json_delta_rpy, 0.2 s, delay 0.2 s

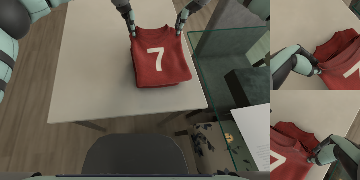R 583 -171 116, -68 29 -67, 72 10 -68, 0, tips 14 28 106, 18 41 105, 3 40 106. L 573 1 119, -63 -32 -71, -72 -10 69, 0, tips 8 -27 105, 18 -38 104, 4 -42 106. Base. Head 0 54. Camera 179 -1 478, 39 0 -92, 0 -100 0

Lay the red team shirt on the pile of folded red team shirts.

{"right": {"position": {"x": 3.3, "y": 0.7, "z": -2.8}, "rotation": {"roll": -0.2, "pitch": 0.8, "yaw": 0.1}}, "left": {"position": {"x": 3.1, "y": 0.5, "z": -4.1}, "rotation": {"roll": 0.0, "pitch": 0.9, "yaw": -0.1}}}
